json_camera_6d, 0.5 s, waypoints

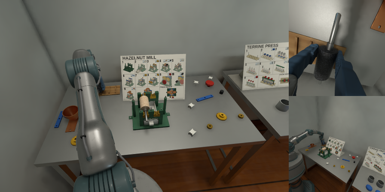R -347 -48 1050, 1 75 66, -99 8 -7, 51. Base. Camera 713, -2 -74 -67
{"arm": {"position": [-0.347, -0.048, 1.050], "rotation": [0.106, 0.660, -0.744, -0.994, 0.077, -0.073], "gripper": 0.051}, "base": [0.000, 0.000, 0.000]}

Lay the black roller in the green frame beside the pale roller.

{"arm": {"position": [-0.226, -0.101, 0.902], "rotation": [0.106, 0.670, -0.735, -0.973, -0.081, -0.214], "gripper": 0.041}, "base": [0.000, 0.000, 0.000]}
